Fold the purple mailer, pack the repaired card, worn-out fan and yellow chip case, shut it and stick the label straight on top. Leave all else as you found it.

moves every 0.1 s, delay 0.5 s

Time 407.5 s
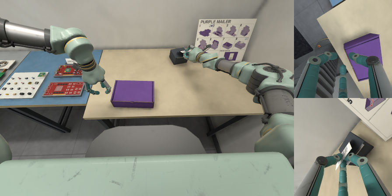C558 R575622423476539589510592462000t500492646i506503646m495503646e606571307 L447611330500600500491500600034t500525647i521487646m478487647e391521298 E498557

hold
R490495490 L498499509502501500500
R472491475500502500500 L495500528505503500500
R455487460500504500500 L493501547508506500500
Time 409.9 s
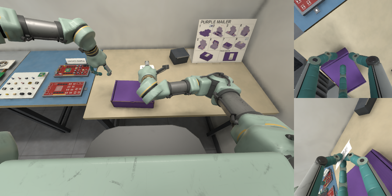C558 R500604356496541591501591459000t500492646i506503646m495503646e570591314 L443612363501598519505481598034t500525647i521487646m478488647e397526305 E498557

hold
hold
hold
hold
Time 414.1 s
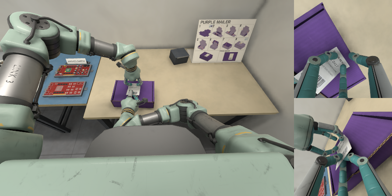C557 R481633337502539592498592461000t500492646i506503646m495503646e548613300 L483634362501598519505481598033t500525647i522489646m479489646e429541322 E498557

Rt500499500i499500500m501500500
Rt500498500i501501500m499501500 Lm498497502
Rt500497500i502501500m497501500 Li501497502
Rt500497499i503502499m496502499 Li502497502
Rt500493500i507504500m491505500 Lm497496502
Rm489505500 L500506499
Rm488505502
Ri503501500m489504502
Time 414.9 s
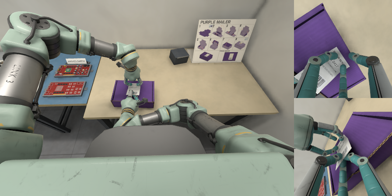C557 R481633337502539592498592461001t500490647i507504647m494504646e548613300 L483634362500598519505481598033t500525647i521488646m479488646e429541322 E498557

Rm491503502 Lm496498503
Rm492502502
Li501496502m495499503
R499498494
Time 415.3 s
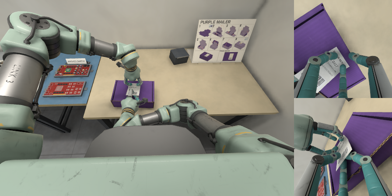C557 R481633338502539592498592461013t500484646i513508646m490507645e548613300 L483634362500598519505481598033t500525647i522488646m479487646e429541322 E498557

R499498485m500499501 Lm494499503
R500497474m504498500 Lm493499503
R500496467m505498499e496527469 Li501495501m493499502
R508491467e502531463 Lm493500502
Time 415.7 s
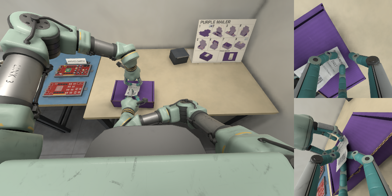C557 R481633337502539592498592461021t500482646i515509646m483511646e548613300 L483634362501598519505481598033t500525647i522489647m480486646e429541322 E498557

R521485471e514530463
R528484480e520523471 Lm492500503
R522488489e516513483 Li502494502
hold
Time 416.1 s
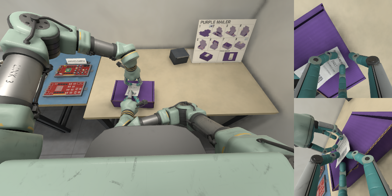C557 R481633334502539592498592461023t500482646i515509646m480511647e547616297 L483634362501598519505481598033t500525647i522489647m480486647e429541322 E498557

hold
Lm491500503
Li502493502m491501503
hold
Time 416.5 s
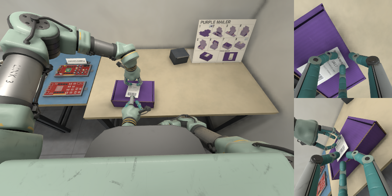C557 R485629324502539592498592461020t500482646i515509646m483509646e550626285 L483634362501598519505481598033t500525647i521489646m479487646e429541322 E498557

hold
R501500500 Lm491501503
hold
Lm491500502
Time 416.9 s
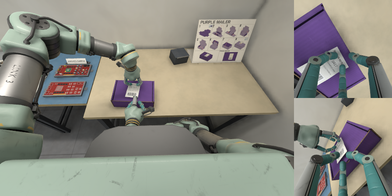C557 R488628323502539592498592461020t500482646i515509646m484509646e551627283 L483634362501598519505481598033t500525647i521488647m480487646e428541322 E498557

R500500500 Lm492499502
hold
Lm494498502
Li503494502m495497502
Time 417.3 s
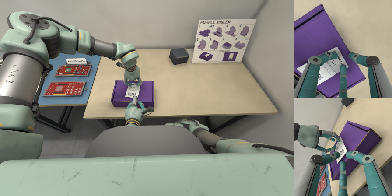C557 R488628323502539592498592461020t500482646i515509646m484509646e551627283 L483634362501598519505481598033t500525647i521488647m478488647e428541322 E498557

R504497501 L501505497
R522487509e519501500 L501497494
R542476518e537501498 L500489488m496496502
R559473524e553498501 L500488477i504495502
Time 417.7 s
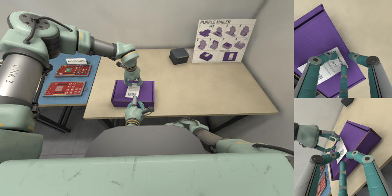C557 R488628323502539592498592461020t500482646i515509646m484509646e551627283 L483634362501598519505481598034t500525647i521487647m476489647e429541322 E498557

R565475525 L500491470i502500500m501498500
R566481525 L500504472i499504499m505501499e496499499
R565484526 L500515481i498505498m505502498e500508501
R565486527 L500515491
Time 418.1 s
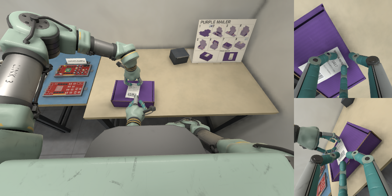C557 R491626324502539592498592461020t500482646i515509646m484509646e553627283 L483633361501598519505481598036t500525647i521485647m475489647e429541322 E498557

R562489526 L500508496m502501499
R544492518 L499496493
R524495509 L498487488i499499501
Rm501500500 L498486478i499499501m501498501
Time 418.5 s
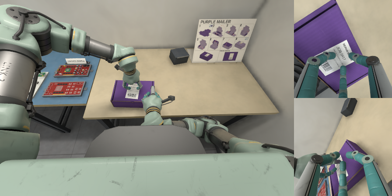C558 R512619332502539592498592461020t500482646i515509646m484509646e571625284 L482632353501598519505481598038t500525647i524484648m475486648e425538321 E498557

L498491472
L498505473
L498516482
L499516491
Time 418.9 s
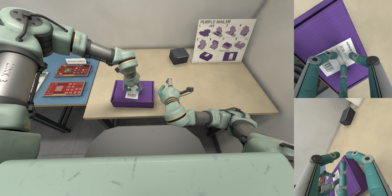C558 R530616340502539592498592461020t500482646i515509646m484509646e595613287 L482634351500598519505481598034t500525647i522488646m478488646e425539321 E498557

L499506497
L494486498i500499500m499500500
L485468498m499499501e485475491
L470457497e471467484
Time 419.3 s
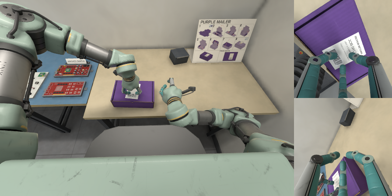C558 R531615340502539592498592461020t500482646i515509646m484509646e597611287 L482632343501598519505481598034t500525647i522487647m479487647e424536320 E498557

L456458495e458467477
L445465493e450475472
L441469493e447478467
L440471493e445487464
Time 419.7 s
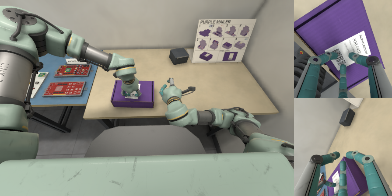C558 R531615341502539592497592461020t500482646i515509646m484509646e597611287 L481633342500598519505481598033t500525647i521488646m479488646e423538320 E498557

L441471494e445493461
L441471494e447497458
L445472494e451502458
L460480495e466505470
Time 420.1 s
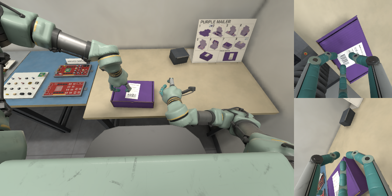C558 R531615340502539592497592461020t500482646i515509646m484509646e597611287 L467620341501598519505481598034t500525647i521487646m478488647e411527313 E498557

hold
hold
hold
hold
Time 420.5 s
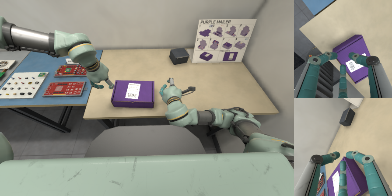C558 R531615340502539592498592461020t500482646i515509646m484509646e597611287 L447611339501598519505481598034t500525647i521487646m478488647e392523300 E498557

hold
hold
hold
hold
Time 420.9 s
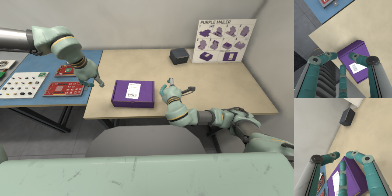C557 R531615341502539592498592461020t500482646i515509646m484509646e598611288 L439607339501598519505481598034t500525647i521487646m478488647e383524293 E498557

hold
hold
hold
hold
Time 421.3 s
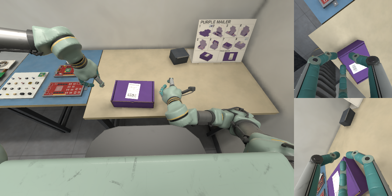C558 R531615340502539592498592461020t500482646i515509646m484509646e597611287 L439607339501598519505481598034t500525647i521487646m478488647e383524292 E498557

hold
hold
hold
hold
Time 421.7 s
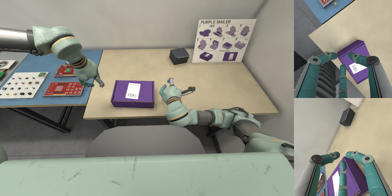C558 R531615340502539592498592461020t500482646i515509646m484509646e597611287 L439607339501598519505481598034t500525647i521487646m478488647e383524292 E498557

hold
hold
hold
hold
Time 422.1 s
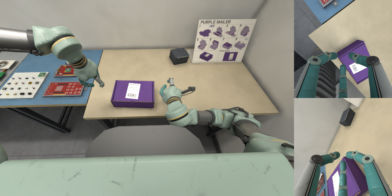C558 R531615340502539592498592461020t500482646i515509646m484509646e597611287 L439607339501598519505481598034t500525647i521487646m478488647e383524292 E498557

done
